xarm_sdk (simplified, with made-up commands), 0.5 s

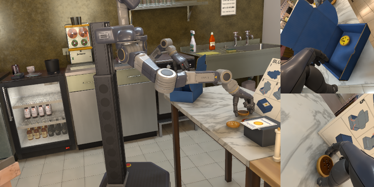R 660 -263 838, 8 -16 -98, 90 45 0, 67, tips 15 6 124, 24 88 126, 7 88 126, -10 40 66, -22 39 59. L 363 217 962, 13 11 -98, -64 77 0, 70, tips 15 -4 124, 21 -89 126, 4 -90 125, -13 -90 121, -27 -90 109. Base. Camera 309 -1526 1335, -13 95 -28, 99 11 -8
right.set_servo_cartesian([659.5, -262.7, 837.6, -179.9, 10.0, 116.5])
right.set_gripper_position(596)
right.move_thumb(15.1, 5.8, 124.4)
right.move_index(24.0, 88.2, 125.6)
right.move_middle(6.7, 87.9, 125.5)
right.move_ring(-9.5, 39.8, 65.9)
right.move_little(-21.6, 38.7, 59.2)
left.set_servo_cartesian([362.7, 217.4, 962.1, 180.0, 10.0, -140.0])
left.set_gripper_position(623)
left.move_thumb(15.0, -4.2, 124.2)
left.move_index(20.7, -89.5, 125.5)
left.move_middle(3.7, -89.6, 124.9)
left.move_ring(-12.6, -89.9, 121.5)
left.move_little(-27.2, -89.7, 108.7)
base.move(0.0, 0.0, 0.0)

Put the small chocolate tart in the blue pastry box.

right.set_servo_cartesian([659.3, -263.4, 836.8, -179.9, 9.9, 116.4])
right.set_gripper_position(505)
right.move_thumb(15.1, 10.8, 124.4)
right.move_index(23.9, 83.2, 125.6)
right.move_middle(6.7, 81.7, 125.5)
right.move_ring(-9.6, 39.6, 66.1)
right.move_little(-21.5, 38.5, 59.3)
left.set_servo_cartesian([362.9, 217.3, 962.0, 180.0, 10.0, -140.0])
left.set_gripper_position(624)
left.move_thumb(15.2, -4.6, 124.2)
left.move_index(20.7, -88.8, 125.6)
left.move_middle(3.7, -89.8, 124.9)
left.move_ring(-12.6, -89.1, 121.1)
left.move_little(-27.3, -90.0, 108.6)
